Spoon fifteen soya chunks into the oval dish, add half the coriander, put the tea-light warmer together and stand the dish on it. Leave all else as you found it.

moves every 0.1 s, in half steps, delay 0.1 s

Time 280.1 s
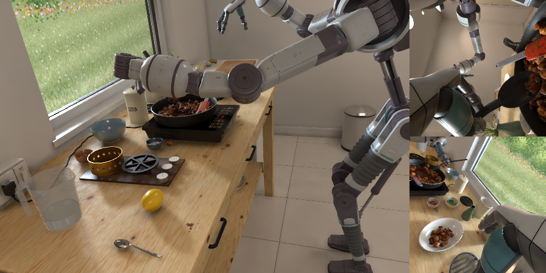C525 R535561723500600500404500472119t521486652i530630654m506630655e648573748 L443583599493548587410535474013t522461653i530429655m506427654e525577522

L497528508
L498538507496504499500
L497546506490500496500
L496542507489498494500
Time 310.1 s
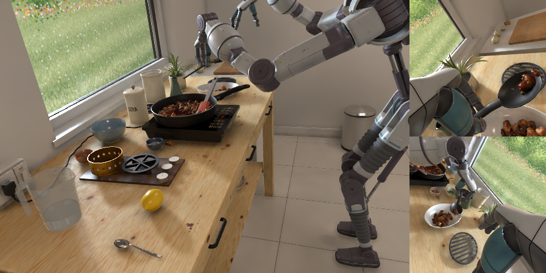C525 R557561747500600500404500472119t521486652i530630654m506630655e670573773 L491597692502600499550498413013t522462654i530429655m507428655e555592583

L479500476 B494485501
L478500477 B494486500
L479500478 B494487500
L483498480 B494487500
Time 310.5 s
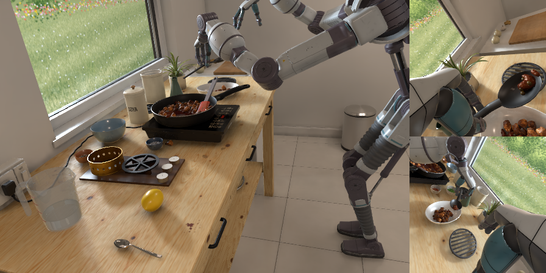C525 R561561752500600500404500471119t521486652i530630654m506630655e674573778 L491597692502600499550498413013t522462654i530429655m507428655e559592585

L483498480500502500500 B495487500
L485500481 B495488500
L483500483 B495489501
L485502484 B496491501
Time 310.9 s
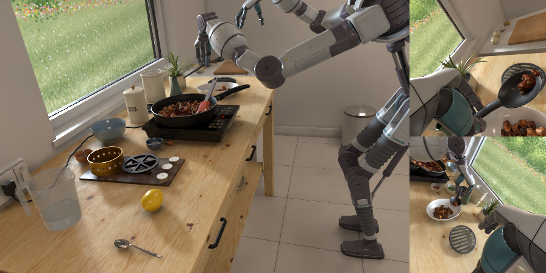C525 R565561756500600500404500471119t521486652i530630654m506630655e677573782 L491597692502600499549498413013t522462654i530429655m507428655e562591587

L486500486 B496492500
L489500489 B497492500
L492500489 B497493500
L493498493t503483495i499512495m500503498 B498494500
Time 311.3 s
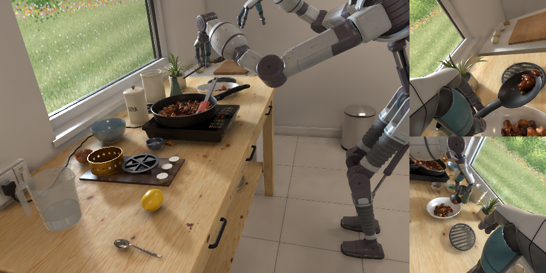C525 R567560759500600500404500471119t521486652i530630654m506630655e679573785 L491597691502600499549498413013t522462654i530429655m507428655e564590588

L494500494 B498496500
L494500494 B498497500
L497500494 B499498500
L499500496
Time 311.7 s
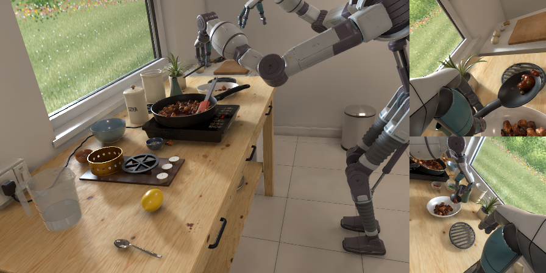C525 R568561760500600500404500471119t521486652i530630654m506630655e681573786 L491597692502600499549498413013t522461653i529429655m507428654e565590589

hold
hold
hold
hold
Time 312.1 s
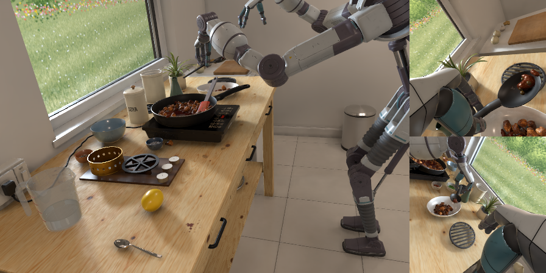C525 R568561760500600500404500471119t521486652i530630654m506630655e681573786 L491597692502600499549498413013t522461653i529429655m507428654e564590589

hold
hold
hold
hold
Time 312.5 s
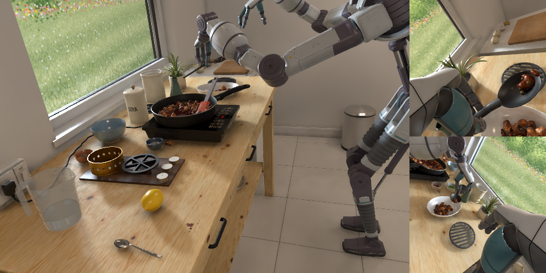C525 R568561760500600500404500471119t521486652i530630654m506630655e681573786 L491597692502600499549498413013t522461653i529429655m507428654e565590589

hold
hold
hold
hold
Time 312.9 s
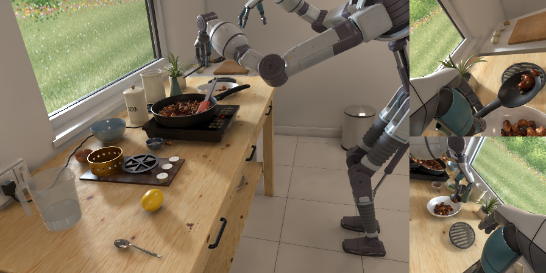C525 R568561760500600500404500471119t521486652i530630654m506630655e681573786 L491597692502600499549498413013t522461653i529429655m507428654e565590589

hold
hold
hold
hold
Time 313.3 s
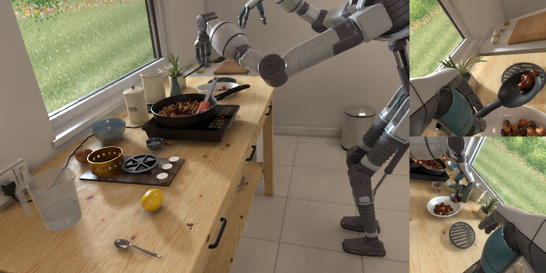C525 R568561760500600500404500471119t521486652i530630654m506630655e681573786 L491597692502600499549498413013t522461653i529429655m507428654e565590589

hold
hold
hold
hold
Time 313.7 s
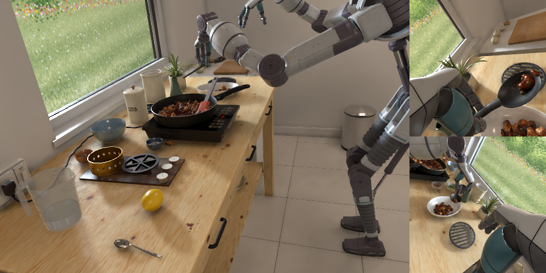C525 R568561760500600500404500471119t521486652i530630654m506630655e681573786 L491597692502600499549498413013t522461653i529429655m507428654e565590589

hold
hold
hold
hold
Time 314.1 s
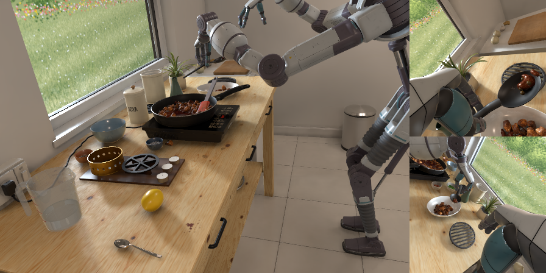C525 R568561760500600500404500471119t521486652i530630654m506630655e681573786 L491597692502600499549498413013t522461653i529429655m507428654e565590589

hold
hold
hold
hold
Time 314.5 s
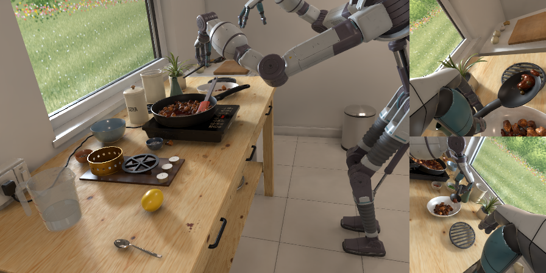C525 R568561760500600500404500471119t521486652i530630654m506630655e681573786 L491597692502600499549498413013t522461653i529429655m507428654e565590589

L500500489494498511500
L500500477485496525500
L502500467477496536500
L502498462472494543500
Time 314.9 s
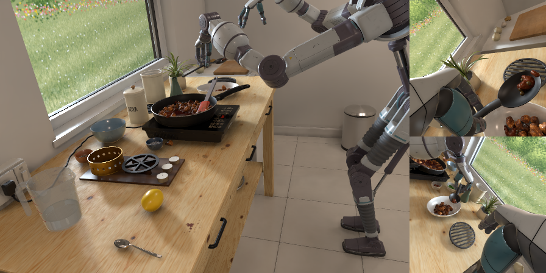C525 R568561760500600500404500471119t521486652i530630654m506630655e681573786 L490598688490599492551498414013t522461653i529429655m507428654e564592584

L499500456470494549500
L501504455468494550500
L503506460468494550500
L508506468468494550500
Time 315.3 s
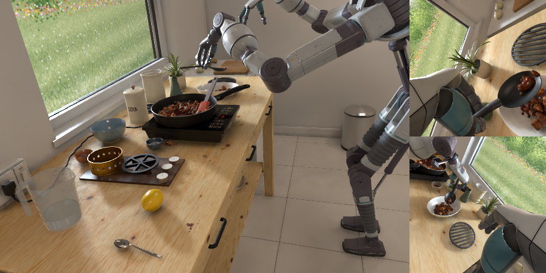C525 R568561760500600500404500471119t521486652i530630654m506630655e681573786 L489597678458586470556499417013t522461653i529429655m507428654e565593574

L519506485467496549500
L530506502465496550500
L542506520464498549500
L549506533464500549500e498498527
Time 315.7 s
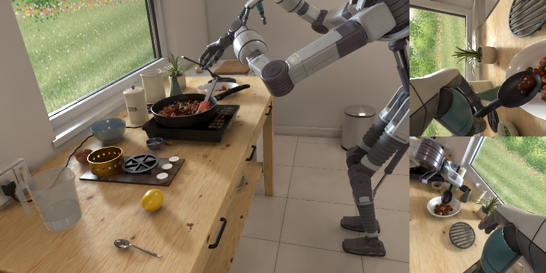C525 R568560760500600500404500471119t521486652i530630654m506630655e681573786 L492597675433557452559500419013t522461653i529429655m507428654e565595573

L552506539464500549500e498496535
L552506539464500549500e501496541
L552506536464500549500e502496542
L552506536464500549500e501496544
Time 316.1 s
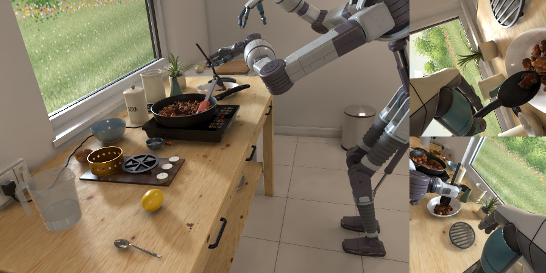C525 R568560760500600500404500471119t521486652i530630654m506630655e681573786 L502596682420516442559500419013t522461653i529429655m507428654e565594580

L550510535464498549500t502483495i500512496m500502500e501498544
L546508536464500549500e501494544
L543504533467500546500e502492540
L542504529470500543500t502484495m500504498e502492537
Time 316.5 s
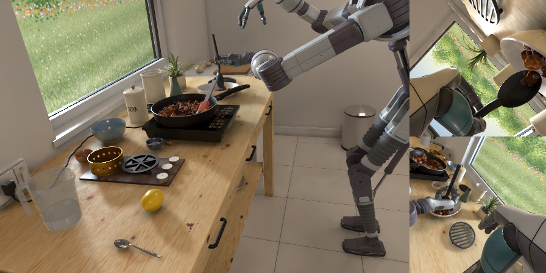C525 R568561760500600500404500471119t521486652i530630654m506630655e681573786 L513596689422473444558501419013t521461653i530428655m507427655e566593589

L534506523475500535500
L522498517483500525500
L510472507490498513500
L504454501
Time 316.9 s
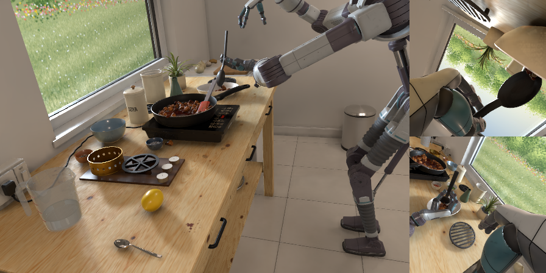C525 R568561760500600500404500471119t521486652i530630654m506630655e681573786 L519595694431448450558501419013t521461653i530428655m506427655e565591593

L500486500e496490499
L500530500e504510504
L500514500e500504500
L499470501e493486496
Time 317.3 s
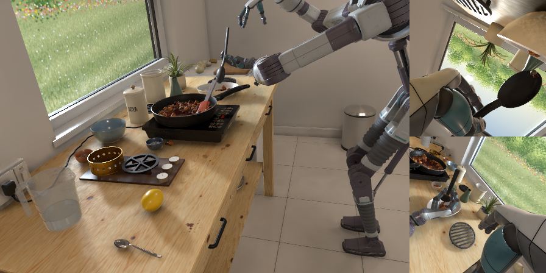C525 R568561760500600500404500471119t521486652i530630654m506630655e681573786 L520594694432447450559501419013t521461653i530428655m506427655e565591593

L497484500e497492497
L500536497500500500500e508516503
L501546499
L500514503
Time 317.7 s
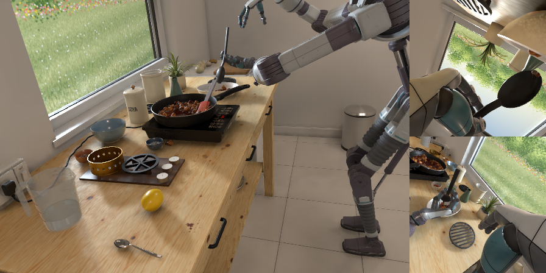C525 R568561760500600500404500471119t521486652i530630654m506630655e681573786 L520595694432447450559501419013t521461653i530428655m506427655e566592593

hold
L501502499
hold
hold
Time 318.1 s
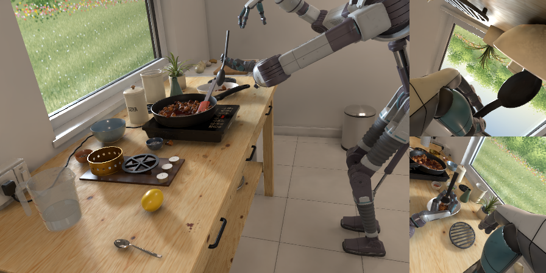C525 R568561760500600500404500471119t521486652i530630654m506630655e681573786 L520595694432447450559501419013t521461653i530428655m506427655e566592593

hold
hold
hold
hold
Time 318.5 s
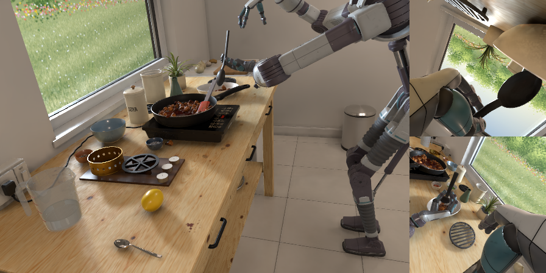C525 R568561760500600500404500471119t521486652i530630654m506630655e681573786 L519595694432447450559501419013t521461653i530428655m506427655e566592593

Lt503484495
hold
hold
hold
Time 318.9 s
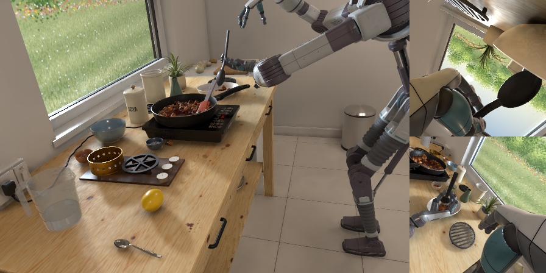C525 R568561760500600500404500471119t521486652i530630654m506630655e681573786 L519595694432447450559501419013t522461653i530428655m506427655e566592593

hold
hold
hold
hold
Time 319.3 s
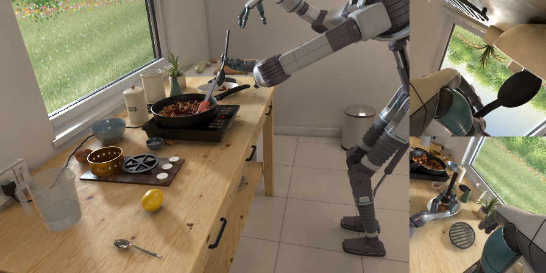C525 R568561760500600500404500471119t521486652i530630654m506630655e681573786 L519595694432447450559501419013t522461653i530428655m506427655e566592593

hold
hold
hold
hold
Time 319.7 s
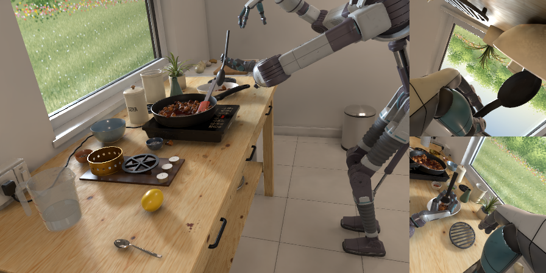C525 R568561760500600500404500471119t521486652i530630654m506630655e681573786 L519595694432447450559501419013t522461653i530428655m506427655e566592593

hold
hold
hold
L492494494507500490500
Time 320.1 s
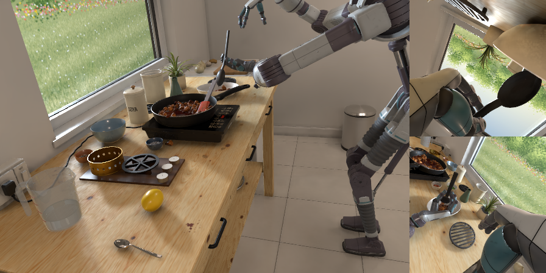C525 R568561760500600500404500471119t521486652i530630654m506630655e681573786 L519595694432447450559501419013t522461653i530428655m506427655e566592593

L482488487514500478500
L472480480523500466500
L466478474529500461500
L461472471532500458500e493496467
